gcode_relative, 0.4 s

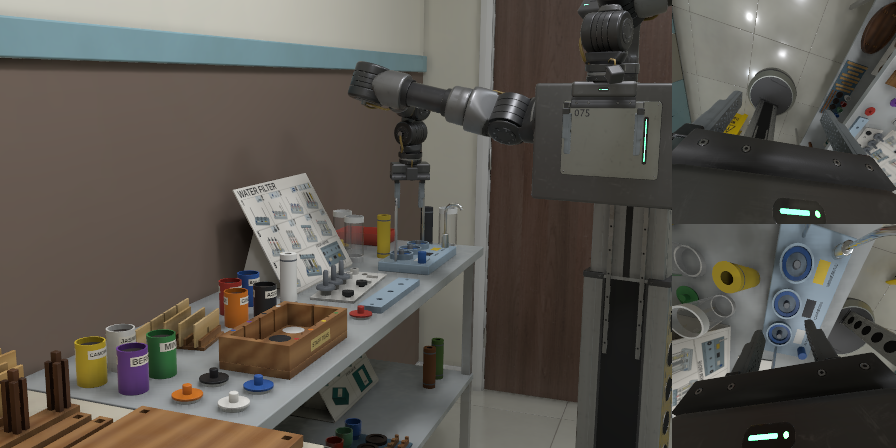R -103 -643 178, -6 -5 -100, -63 78 0, 56. L 452 81 408, 0 0 -100, 26 -97 0, 110. Base. Camera 1966 547 528, -81 -57 -17, -57 82 0

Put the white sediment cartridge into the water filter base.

T1 G91 G1 X78.1 Y1.1 Z47.5 A1.0 B-0.9 C0.0 S56.0
